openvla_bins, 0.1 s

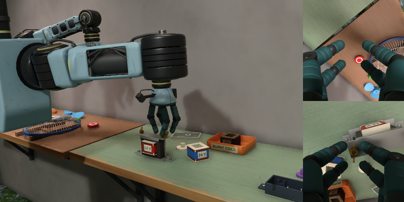R 39 89 971, 6 98 18, -56 -12 82, 18, tips 19 -17 131, 19 17 131, -19 17 131, -19 -18 131. L -221 -101 1224, 7 98 18, -98 10 -18, 26, tips 19 21 131, 19 -21 131, -19 -21 131, -19 21 131. Base. Camera 367, -6 -98 -18

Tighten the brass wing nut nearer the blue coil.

128 129 128 128 128 128 41 128 128 128 128 128 128 128 128 128 128 128 128 128 128 128 128 128 128 59 128 128 128 128 128 128 128 128 128 128 128 128 128 128 128
